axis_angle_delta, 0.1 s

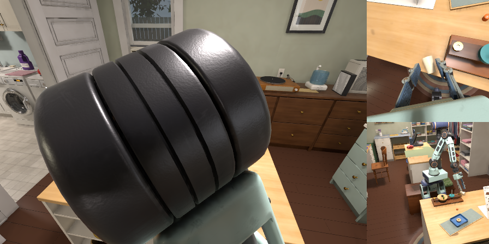R 407 174 81, 45 15 -88, 29 -96 -1, 51. Base. Camera 10 131 685, 85 -4 -52, -4 -100 0

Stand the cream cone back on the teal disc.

position: 0.2 -0.1 -0.4; rotation: 0.09 -0.31 0.95 4.8
